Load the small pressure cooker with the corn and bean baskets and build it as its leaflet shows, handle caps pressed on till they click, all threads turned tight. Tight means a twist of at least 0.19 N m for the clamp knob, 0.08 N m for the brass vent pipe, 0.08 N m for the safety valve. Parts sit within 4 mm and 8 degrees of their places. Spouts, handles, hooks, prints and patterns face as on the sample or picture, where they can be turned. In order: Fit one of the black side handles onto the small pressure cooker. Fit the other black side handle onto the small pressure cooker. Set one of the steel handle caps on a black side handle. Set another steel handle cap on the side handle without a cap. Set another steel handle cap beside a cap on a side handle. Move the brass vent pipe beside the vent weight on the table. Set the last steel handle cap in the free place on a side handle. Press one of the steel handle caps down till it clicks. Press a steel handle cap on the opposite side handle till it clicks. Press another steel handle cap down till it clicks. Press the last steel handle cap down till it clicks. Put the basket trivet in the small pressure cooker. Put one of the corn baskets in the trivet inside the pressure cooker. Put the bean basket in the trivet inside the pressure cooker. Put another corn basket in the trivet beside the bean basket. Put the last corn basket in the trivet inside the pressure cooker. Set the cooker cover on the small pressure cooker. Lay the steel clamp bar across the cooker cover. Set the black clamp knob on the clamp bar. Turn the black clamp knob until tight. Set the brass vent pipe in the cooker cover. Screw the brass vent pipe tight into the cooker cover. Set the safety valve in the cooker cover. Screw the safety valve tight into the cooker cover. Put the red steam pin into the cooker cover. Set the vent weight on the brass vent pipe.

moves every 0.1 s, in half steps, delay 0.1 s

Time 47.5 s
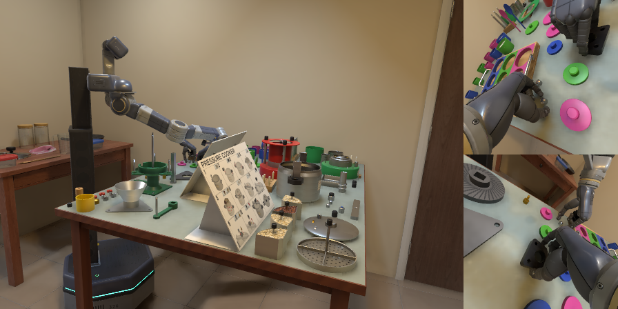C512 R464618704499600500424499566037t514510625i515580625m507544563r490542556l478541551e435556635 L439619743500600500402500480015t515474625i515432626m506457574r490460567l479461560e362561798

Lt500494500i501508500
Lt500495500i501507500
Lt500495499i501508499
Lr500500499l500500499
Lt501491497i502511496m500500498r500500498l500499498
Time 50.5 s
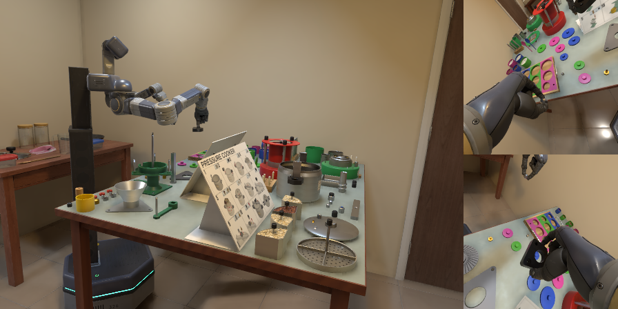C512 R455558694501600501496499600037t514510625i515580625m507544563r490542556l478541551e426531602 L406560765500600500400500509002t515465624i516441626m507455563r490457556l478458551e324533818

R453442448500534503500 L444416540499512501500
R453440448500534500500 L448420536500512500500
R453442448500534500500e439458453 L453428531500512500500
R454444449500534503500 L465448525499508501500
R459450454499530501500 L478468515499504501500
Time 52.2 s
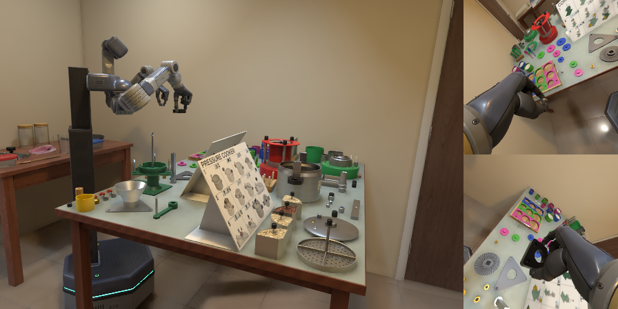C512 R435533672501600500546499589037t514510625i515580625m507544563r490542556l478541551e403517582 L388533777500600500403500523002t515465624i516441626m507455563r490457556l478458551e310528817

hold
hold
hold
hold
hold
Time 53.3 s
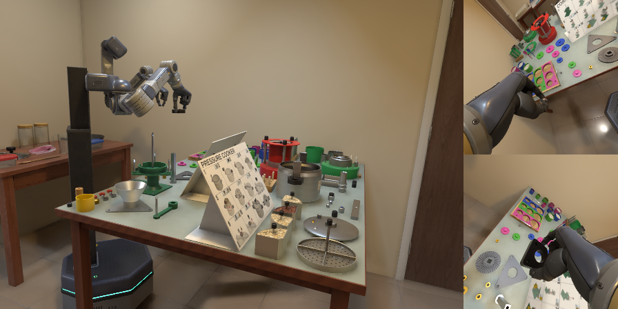C512 R434533669501600500546500589037t514510625i515580625m507544563r490542556l478541551e404521580 L387534774500600499403500523002t515465624i516441626m507455563r490457556l478458551e308528813

B476475499
B472472499
B469469499
B466466499
B463463499
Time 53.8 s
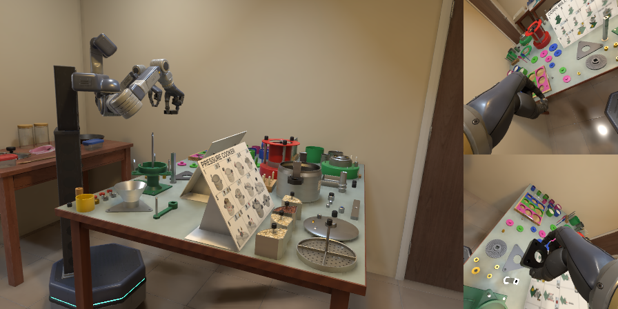C512 R427533649501600500546499589037t514510625i515580625m507544563r490542556l478541551e397521560 L380534754500600500403500524002t515465624i516441626m507455563r490457556l478458551e302528794

B460460499
B457457499
B455455499
B454453498
B452451498
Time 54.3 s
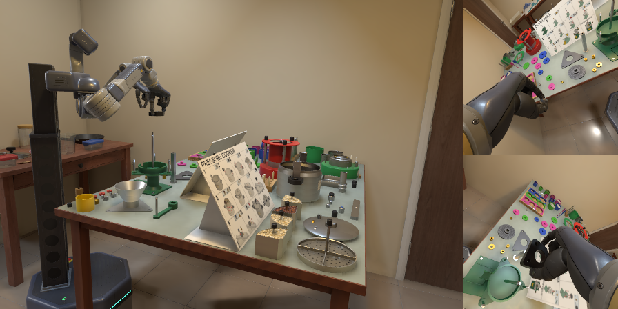C512 R414533615501600500547499588037t514510625i515580625m507544563r490542556l478541551e382521523 L367533720500600500403500524002t515465624i516441626m507455563r490457556l478458551e288528757

B451450499
B450450499
B450450498
B450449498
B450449499
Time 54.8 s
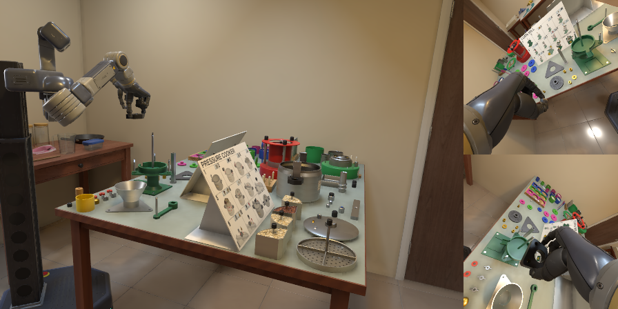C512 R399533577501600500547499588037t514510625i515580625m507544563r490542556l478541551e367521485 L354533683500600500403500525002t515465624i516441626m507455563r490457556l478458551e275528720

B450450499
B451451498
B453453498
B455454499
B457456499
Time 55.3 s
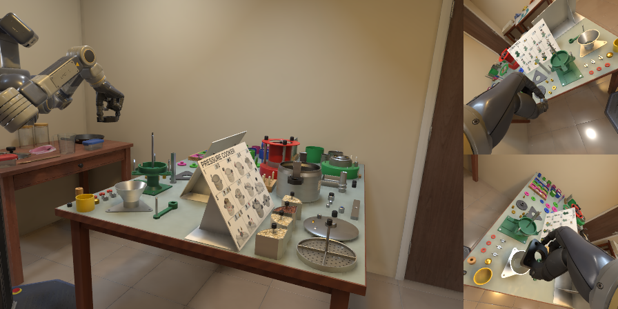C512 R386533543501600501548499588037t514510625i515580625m507544563r490542556l478541551e355521456 L341533649500600500403500525002t515465624i516441626m507455563r490457556l478458551e264528692

B459458499
B461461499
B464464499
B467467499
B471471499
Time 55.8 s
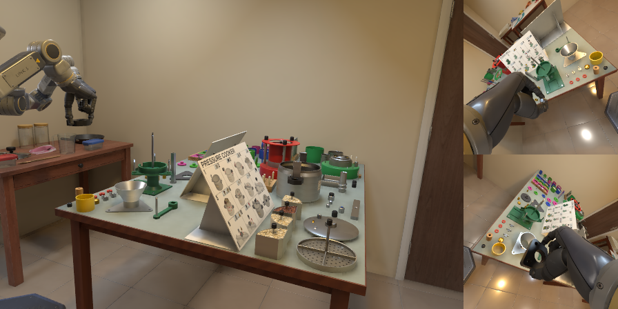C512 R374533513501600501548499588037t514510625i515580625m507544563r490542556l478541551e343521426 L330533619500600500403500526002t515465624i516441626m507455563r490457556l478458551e253528662

B474474499
B478478499
B482482499
B486486500
B490490500
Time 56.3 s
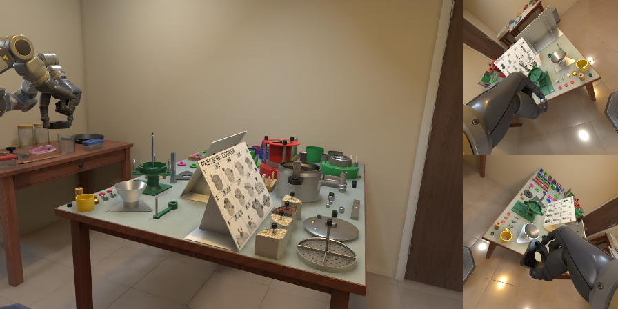C512 R367533494501600501549499587037t514510625i515580625m507544563r490542556l478541551e334521406 L322533600500600500403500526002t515465624i516441626m507455563r490457556l478458551e245528642

B494494500
B498497500
B501496502
B503492505
B504486508
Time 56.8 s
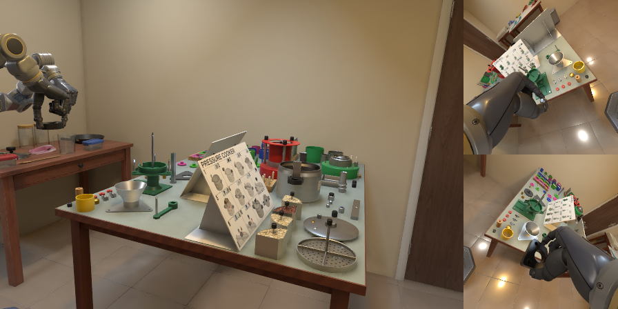C512 R366533491501600500548499587037t514510625i515580625m507544563r490542556l478541551e334521404 L321533597500600500403500526002t515465624i516441626m507455563r490457556l478458551e245528640

B505480511
B506474514
B508470516
B509465519
B510461522
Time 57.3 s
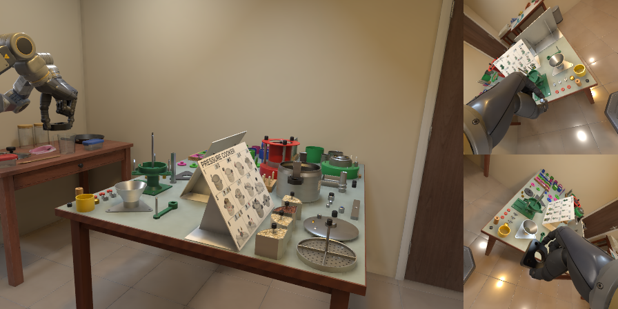C512 R374533486501600500544499590037t514510625i515580625m507544563r490542556l478541551e347521397 L325533590500600500402500521002t515465624i516441626m507455563r490457556l478458551e246528629

B512457524
B513453526
B514448529
B515445531
B517442532
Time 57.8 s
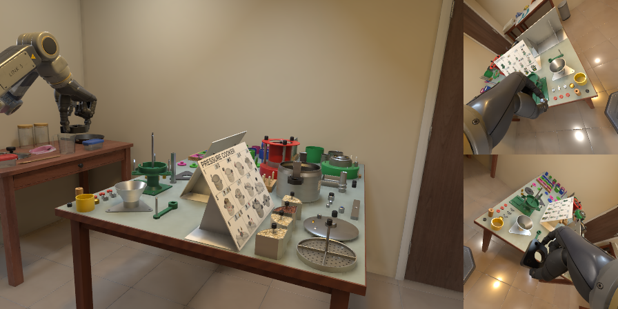C512 R392533478501600500535499594037t514510625i515580625m507544563r490542556l478541551e373521387 L333534577500600500401500512002t515465624i516441626m507455563r490457556l478458551e251528607

B517439534
B518437536
B519435537
B519433537
B519432538
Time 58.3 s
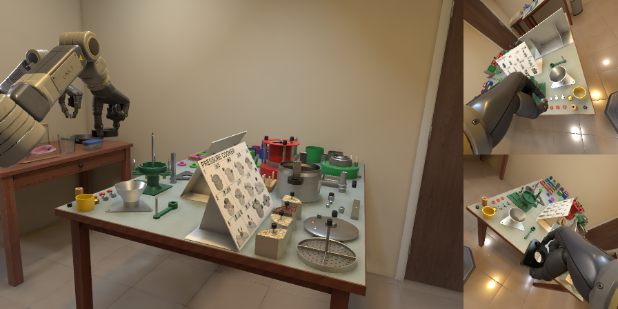C512 R421533468501600501521499598037t514510625i515580625m507544563r490542556l478541551e421521374 L348533557500600500400500497002t515465624i516441626m507455563r490457556l478458551e264528572

B520431538
B520431538
B520431539
B520432539
B519432538
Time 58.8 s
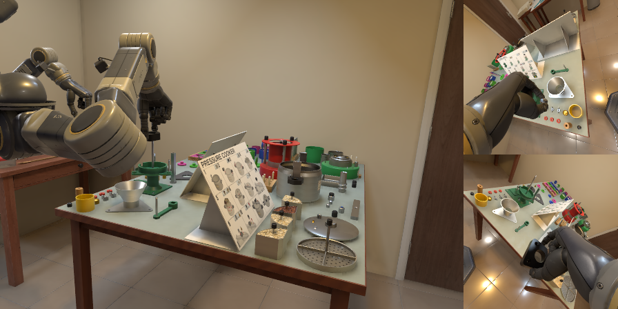C512 R449533463501600501508499600037t514510625i515580625m507544563r490542556l478541551e457521370 L365533541500600500401500483002t515465624i516441626m507455563r490457556l478458551e277528548

B518433537
B518435536
B518438535
B517440534
B516442532
